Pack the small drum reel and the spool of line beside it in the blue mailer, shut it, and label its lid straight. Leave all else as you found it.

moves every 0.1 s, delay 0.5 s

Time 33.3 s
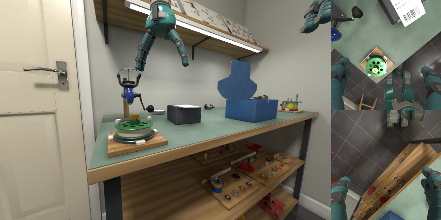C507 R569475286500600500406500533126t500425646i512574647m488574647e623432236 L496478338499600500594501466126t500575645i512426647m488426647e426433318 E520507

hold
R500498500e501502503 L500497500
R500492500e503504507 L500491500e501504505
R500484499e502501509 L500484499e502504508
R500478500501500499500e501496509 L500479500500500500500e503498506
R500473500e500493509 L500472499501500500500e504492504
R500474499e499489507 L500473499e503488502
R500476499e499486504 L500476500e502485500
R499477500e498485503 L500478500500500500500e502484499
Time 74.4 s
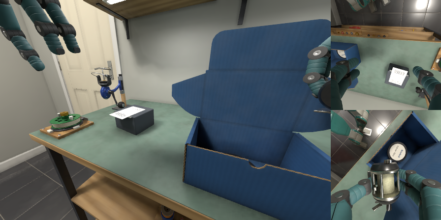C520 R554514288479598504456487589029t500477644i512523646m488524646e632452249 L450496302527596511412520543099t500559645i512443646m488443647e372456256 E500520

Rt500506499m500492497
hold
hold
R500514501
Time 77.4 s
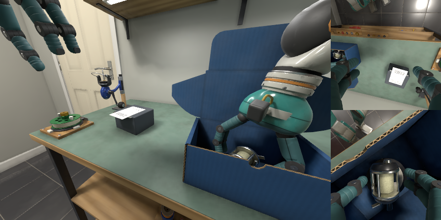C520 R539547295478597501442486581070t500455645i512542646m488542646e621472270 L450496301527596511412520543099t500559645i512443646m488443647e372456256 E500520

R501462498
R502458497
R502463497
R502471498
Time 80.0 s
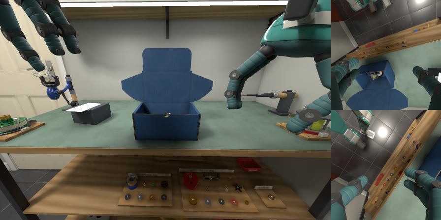C520 R540518294478597501442486580067t500457646i512542646m488541646e623458266 L450496301527596511412520543099t500559645i512443646m488443647e372456257 E500520

hold
hold
R501498510502491500500t500506499i500494500m500494500 L500503514502506497500t500494500i500506500m500506500
R502495521505480501500t500512499i500488500m500488500 L499507529505513493500t500487500i500512500m500512500
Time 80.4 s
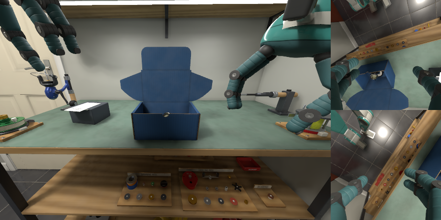C520 R540519294478597501442486580067t500457646i512542646m488541646e623458266 L450496301527596511412520543099t500559645i512443646m488443647e372456256 E500520

R503493531508472501500t500512500i500488500m500488500 L499511543508518490500t500488500i500512500m500512500
R504491537509467501500i500493500m500493500 L499513552511522488500i500512500m500512500
R504490538510464502500t500503500 L499514555513523487500t500496500i500512500m500512500
R504489538511464502500t500503500i500497500m500497500 L499513555514522487500t500496500i500512500m500512500e512526519
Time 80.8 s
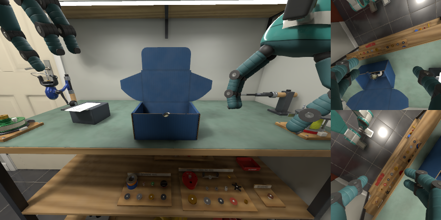C520 R540518297477597501434484574062t500460645i512539646m488539646e623458266 L450497306531594511416522549094t500556645i512445646m488445647e372457257 E500520

R504488538511464501500i500498500m500498500 L500513555515521488500t500494500i500512500m500512500e517526522
R505488538511464500500t500506499i500495499m500495499 L500514555517520488500t500492500i500512500m500512500e522529525
R505489538512465501500t500501500i500499500m500499500 L499514554518519488500t500489500i500505500m500505500e527529527
R504490537512465501500t500504499i500496499m500497499 L499513551518517488500t500488500i500505500m500505500e532525529
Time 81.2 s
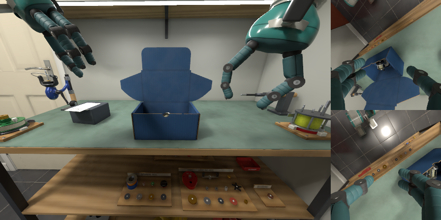C520 R542514313474597502408475530043t500470645i512530647m488530646e620460270 L450502328552585512441525576069t500546645i512460646m488460647e374467262 E500520

R505489537512465500500t500501500i500500501m500500501 L500510542515514490500t500489500i500503500m500503500e532516525
R504489538513465500500t500504499i500497500m500497500e483499514 L501508531512510493500t500498499i500505499m500505499
R504490538513464500500t500498501i500500501m500500501 L501503517507505496500t500498500i500502500m500502500
R503492538513464500500 L501500506503501499500t500497500i500502500m500502500
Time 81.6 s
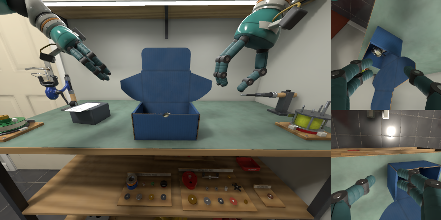C520 R544509330471596503407473475036t500474645i512527646m488527646e615462275 L449508352570570512471512595049t500537646i512471647m488471647e384480273 E500520

R502495539514465500500 Lt500491498i500504499m500505499
R501497538514466500500 Lt500499500i500501500m500501500
R500501532512472500500 Lt500500501i500499500m500499500
R499504523509479499500 Lt500502501
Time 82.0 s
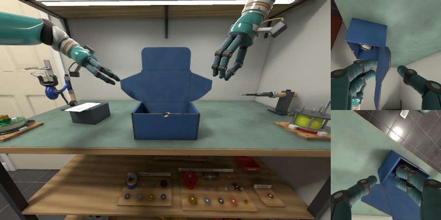C520 R546505344469595504430480431033t500476645i512526646m488525646e607463282 L450511363578561512484501599039t500531645i512474646m488475646e396484282 E500520

R499504512506488499500
hold
R501500501 L500500499
hold
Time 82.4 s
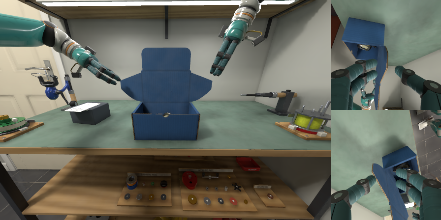C520 R546504360466594505472495404036t500473646i512526647m488526647e595464290 L450511364578562513483500599033t500527645i512476646m488476646e396484282 E500520

hold
hold
hold
R498507500t500506500i500494500m500494500 L505503501t500495500i500504500m500504500
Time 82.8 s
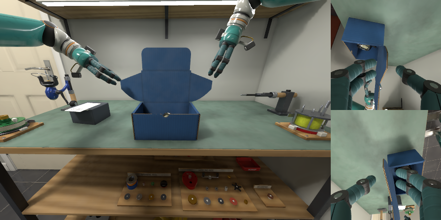C520 R546505364466594506482500402036t500473646i512526647m488526647e592465291 L450511363578562513483500599035t500527645i512474646m488475646e395484282 E500520

R496513501 L510507502
R495517501i500494500 L512510503m500504500
R495516501t500506500i500494500m500494500e499505501 L512509503t500495500i500504500m500504500
R495515501t500506500i500494500m500494500e499504501 L511509502t500495500i500504500m500504500
R495513501i500494500m500494500 L509508502m500504500
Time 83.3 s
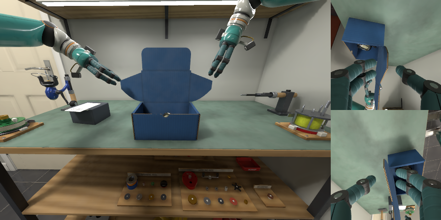C520 R546506364466594507482500402035t500474646i512526647m488525647e592465291 L451511364578561513483500599034t500526645i512475646m488475646e396485282 E500520

R497509500t500506500i500494500m500494500 L506505501t500495500i500504500m500504500
Rt500506500i500494500m500494500 Lt500495500i500504500m500504500
Ri500494500m500494500 Lm500504500
R500500500t500506500i500494500m500494500 Lt500495500i500504500m500504500
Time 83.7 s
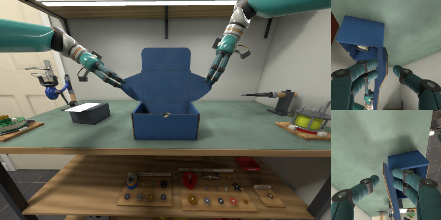C520 R544513364466594507482500402020t500481646i512518647m488518647e591468292 L456515365578561513483500599023t500520645i512480646m488480646e398487284 E500520

Rt500506500i500494500m500494500 Lt500495500i500504500m500504500
Rt500506500i500494500m500499500 Lm500504500
Rt500505497i500496498m500494497 Lt500495500i500504500m500504500
R500500500499500500500t500510494i500492496m500489495 L500500500500499500500t500495500i500504500m500505500
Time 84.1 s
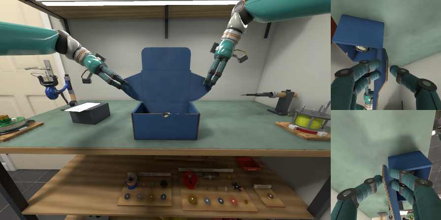C520 R543515364466594506482500402005t500488646i512511647m488511647e591469292 L457516365578562513483500599012t500514645i512484646m488485646e399487284 E500520

R499501497498503500500t500515491i500489493m500485492 L500500497500496500500i500504500m500505500
R499500494497507499500m500486494 L500500493499493500500t500501500i500504501m500499500
R498499489495512499500t500515492i500490495m500486494 L502500488498489500500i500504500m500500499
R497499486493516499500 L503500485498485499500i500505500
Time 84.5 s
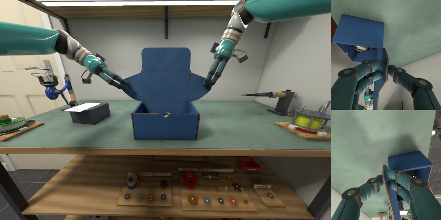C520 R543515364466594506482500402000t500491646i512506647m488510647e591469292 L457516365578562513483500599003t500509645i512488646m488489647e399487284 E500520

R496500485492518499500 L505500483498483499500t500494498i500502499m500504499
R494500485492518499500 L506500482498483499500t500488495i500505497m500509497
R492500486492518500500 L509500483498483499500t500483492i500508495m500512495e479490482
R491500487491519501500 L511500484498483498500t500484492i500509495m500512495e483486486
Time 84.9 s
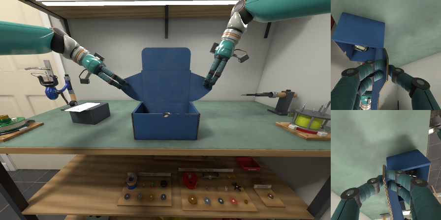C520 R542515361468595505469494405000t500492645i512505646m488508647e593469291 L458516361575562523470502595002t500510646i512492647m488489647e392489279 E500520

R489500489491520502500e503497499 L513500486498481498500t500483492i500510495m500512495e489486489
R488500490492522503500 L515501487498479498500t500484492e494495494
R488501491492524503500 L517501488498478498500i500511495e501508499
R487502491492525504500 L517502489498477498500e507516504
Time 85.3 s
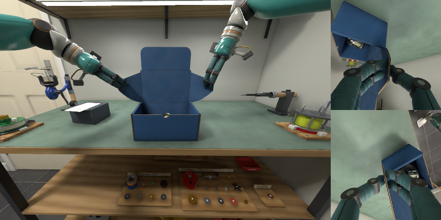C520 R540515354470595503444484419000t500492645i512506646m488508647e596468290 L460516355567562540446505584000t500508645i512494645m488491646e381487269 E500520

R486501492494525505500 L517502492500476498500
R486503492495524506500t500514493i500488494 L518503493502476498500
R487504493497524507500 L518504494503477497500
R488505493500523507500 L517506494505478497500
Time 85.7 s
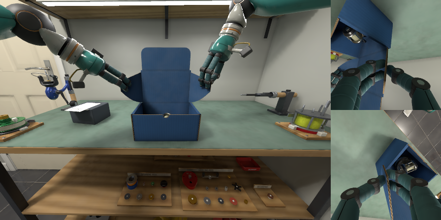C520 R536515350467594502423475441000t500492644i512506647m488508646e598468289 L465516349556561556425508566000t500507645i512493646m488492646e378485266 E500520

R488509491506521506500 L516510493510479497500
R489513489511519505500 L514514492515481497500
R493516488514513504500 L509517492517487497500
R497516489516506502500 L504518493518494499500
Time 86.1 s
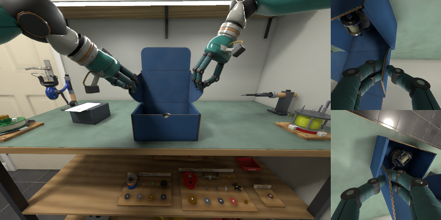C520 R529516347461592510410464475000t500493644i512507647m488508647e602469286 L472517346535558573407511536000t500507645i512492646m488492646e385495270 E500520

R500517491517501501500t500512494i500486493m500485493 L501519494519498500500
R500518492517500500500 L500519495518499500500t500486494i500513494
R500515494514500500500 L500516496514500501500
R501511497510500500500e505509494 L500512498510500501500
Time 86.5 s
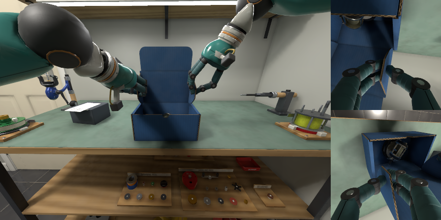C520 R525520343459585535409459493000t500493644i512507647m488509647e610472280 L477521342517540590402511514000t500507645i512492646m488492646e396512271 E500520

R501506500505500500500 L500508500
hold
L500503502500499501500
hold
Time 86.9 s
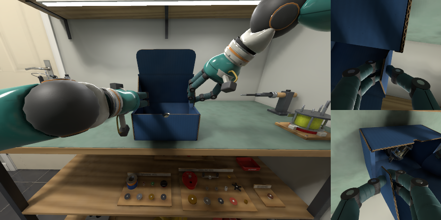C520 R524526339459573555409461484000t500493644i512507647m488508647e616477275 L477527339516516597401509515000t500507645i512492646m488492646e396523262 E500520

R500501501 L500503502500500501500
hold
hold
R501501501t500509496i500488494m500488494
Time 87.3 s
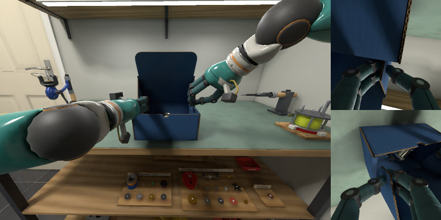C520 R524527339459570558409462482000t500493644i512507647m488508647e616478274 L477528339516511598401508515000t500507645i512492646m488492646e397525260 E500520

R503501501t500504499i500495498m500495498
R504501501t500499500i500501500m500501500
R504499499t500498500i500502500m500501500
R507491493t500497500i500503500m500502500
R509482487500499499500t500496500i500504500m500503500
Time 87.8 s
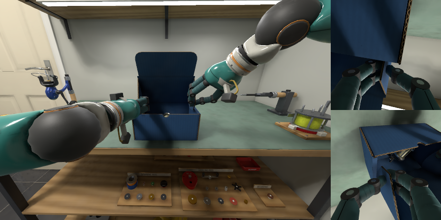C520 R524527339459570558409462482000t500493644i512507647m488508647e616478274 L477528339516511598402508515000t500507645i512492646m488492646e397525260 E500520

R507472487503495493500t500488500i500513499m500511499 Lm500513494
R500465492505489486500t500480501i500522498m500520498
R488458499508484478500t500473501i500526499m500525498
R478453505510480473500t500471501i500528500m500527500
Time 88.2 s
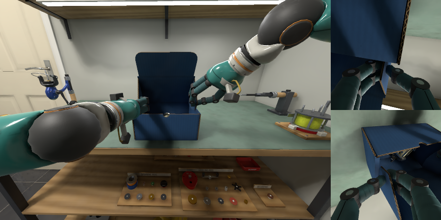C520 R527526337459571558409462482003t500491644i512509647m488512647e618476272 L477528339516511598402508515000t500507645i512492646m488492646e397525260 E500520

R474453506511478470500t500475500i500524500m500523500
R474455504512477470500i500516500e463464523
R476458504512477470500e462463518
R478461506511478470500m500503500
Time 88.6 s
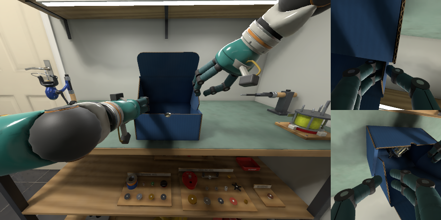C520 R526510334465573558408483466038t500473645i512528646m488528646e617465274 L477528339516511598401507515000t500507645i512493646m488491646e397525260 E500520

R478465509511478470500
R478468513512477470500
R479475519512478471500
R481484522511480473500
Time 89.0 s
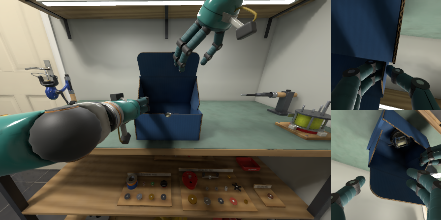C520 R515490336479576562428531438084t500449645i512550647m488550646e601450284 L477528339516511598401507515000t500507645i512493646m488491646e397525260 E500520

R488498517507485480500
R494509509504491489500
R498514500503496496500
R500515494501499499500
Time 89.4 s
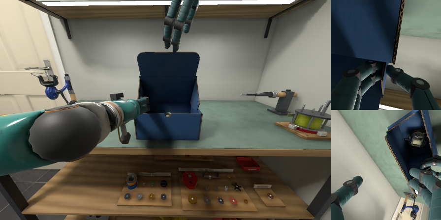C520 R507477341489572569468563429086t500448645i512551646m488551647e585439288 L477528339516511598401507515000t500507645i512493646m488491646e397525260 E500520

R501515491497500501500
R501517489493499503500e506503499
R502521492487498506500 Lt500491496i500509496m500510495
R503524496482498508500 Li500510496m500511495
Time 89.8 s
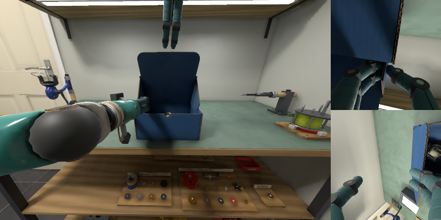C520 R502478346493567574499574433086t500448645i512551646m488551647e580438290 L477528339516511598401507515000t500507645i512493646m488491646e397525260 E500520

R503527499479498509500i500503500 Lt500489495i500511495m500512494
R502526501478498510500i500504500 Lt500487494i500512495m500513494
R502526503478497510500i500505500 Lt500486493i500512494
R501526505478497510500i500506500 Lm500513494
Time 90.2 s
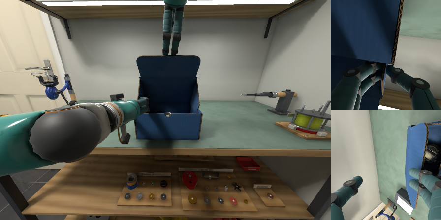C520 R503484342490572569498569428084t500448645i512549647m488550647e583441290 L477529339516511598401507515000t500507645i512493646m488491646e397525259 E500520

R501527506478498510500i500507500
R500527507478498510500i500507500
R500527507478497510500i500507500 Lt500488494i500511494m500512494
R500527509479497509500 Lt500486494i500512494m500513494
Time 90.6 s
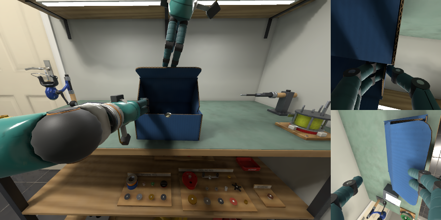C520 R503495341478588543493542410084t500448645i512548646m488551647e587449291 L477529339516511598401507515000t500507645i512493646m488492646e397525259 E500520

R500527510479498509500 Lt500486493
R499525510479498509500i500500501 Lt500491496i500508496m500510495
R499520509484498508500i500498501
R499514506490499505500i500496501
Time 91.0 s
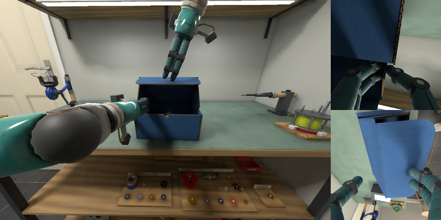C520 R504508343462592506494504400087t500448645i512553646m488551647e584461294 L477529339516511598401507515000t500507645i512493646m488492646e397525259 E500520

R500507503495500503500i500494501 Lm500510496
Ri500492501
Rt500504501i500495501m500496500
Rt500506501m500495500
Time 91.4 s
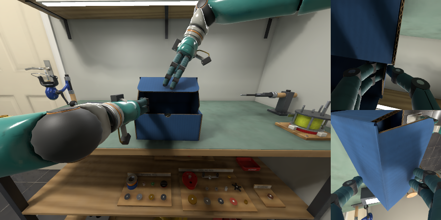C520 R503518347451585478499474403089t500448645i512558646m488551647e573471297 L477529339516511598401507515000t500508646i512493646m488492646e397525259 E500520

hold
Rt500505500i500495501 L499500500t500496498i500504498m500505498
R500501498 L497500500t500501500i500499500m500499500
L496500500t500502500i500498500m500498500
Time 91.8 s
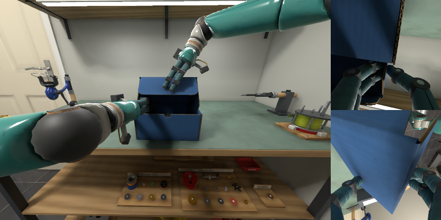C520 R503519347449582474500469405089t500448645i512556647m488551647e570473297 L477529339516511598401507515000t500508646i512493646m488492646e397525260 E500520

L496500500t500503500i500497500m500497500
R500502499 L496499495t500504500i500497500m500497500
Rt500506500i500495500m500497500 L496498486t500509500i500493499m500493499
Rt500505500 L493498480i500493499m500493499
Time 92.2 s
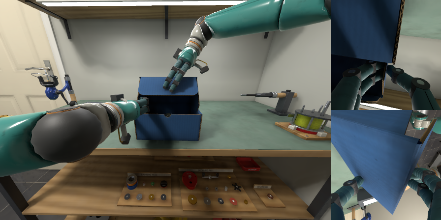C520 R503519347449582474499470405086t500450646i512556647m488548647e570473297 L477529339516511598401507515000t500508646i512492646m488491646e396525259 E500520

L487499480i500493499m500494499e485497489
L483499485t500502500i500495500m500496500
L482499492i500499500m500499500
L486499496i500502500m500503500
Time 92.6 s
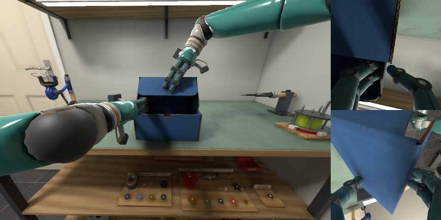C520 R503519347449582474499470405085t500450646i512556647m488548647e571473297 L476528338516511598401507515007t500512646i512488647m488486647e395525257 E500520

Lm500504500
Rt500503500i500497500m500499500
Rt500502500i500498500
Rt500501500i500499500m500501500 Lt500501500i500499501m500499501
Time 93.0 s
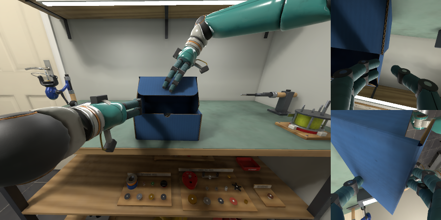C520 R503519347449582475499470405084t500450645i512555647m488548647e571473298 L469527330516511598401507515021t500518646i512480646m488479646e388522252 E500520

R501502500503500499500t500505500i500496500m500497500e505496499 L492500500500501505500t500508500i500493501m500492501
R501505500507500499500e515497497 L480499499500503513500m500492500
R501507500511500500500t500506500i500494501m500496500 L465500502501506521500i500494500
R501509500513500500500i500494501m500496500 L454504507501509529500
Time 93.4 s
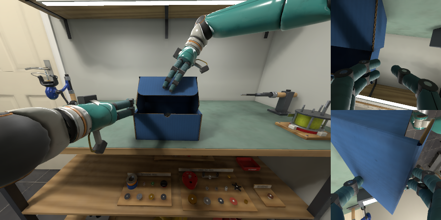C520 R503519347449582475499470405085t500450645i512555646m488548647e571473297 L467527329516511598401507515019t500518646i512482646m488483646e386521251 E500520

R501507501512500500500i500494501m500495500 L448506511501510534500m500499500e465436487
R501506501509500500500t500502500 L447510512501510535500e474439487
R501506500509500500500t500502500 L447511512500510536500
R500507499510501499500t500502500i500496500m500496500 L447510511500510538500
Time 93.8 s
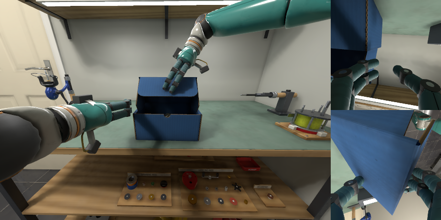C520 R503520347450585483500479402081t500453645i512555646m488547646e577472297 L459528330518514597403489520032t500525646i512476647m488476647e377511249 E500520

R501508497511501499500t500504500i500494500m500494500 L448510509501510538500
R501509495513500500500t500505500 L449510507501510538500
R501511494514500500500t500506500i500495500 L451509507501510537500
R501512494514500500500t500506500i500496500m500496500 L454507507501510536500
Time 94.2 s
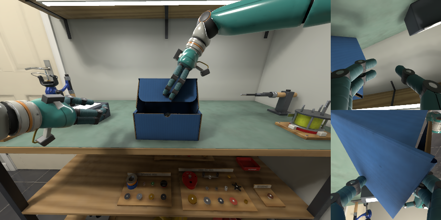C520 R503522347450586496500495400075t500456645i512551647m488545646e584473295 L436532334523524594426441533034t500526646i512475647m488475647e365485243 E500520

R501511495512500500500 L466505511500508528500
R501509496509500500500e509499496 L484502516500504517500
R501507497506500499500 L496501514500502508500
L500501507500501503500
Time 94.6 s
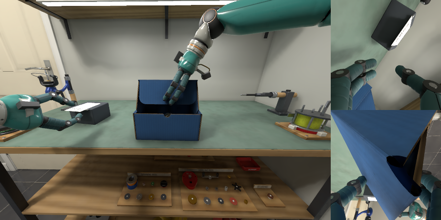C520 R503525346450586513499514401071t500457645i512548647m488541646e591473292 L413536337521535591476411540034t500526646i512475647m488475647e362471238 E500520

hold
hold
R501503501496500500500i500498500
R501504502493500500500
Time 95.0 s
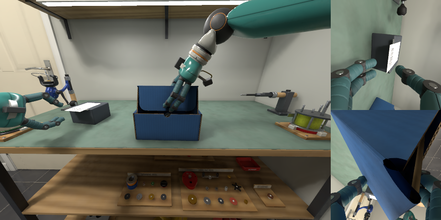C520 R503528344450583525500528404070t500457645i512547647m488541646e596473290 L403538342517541590506409540034t500526646i512475647m488475647e363469239 E500520

R501505502492500500500
R501507501491500500500
R501508501491501500500
R501507502492501500500m500496500
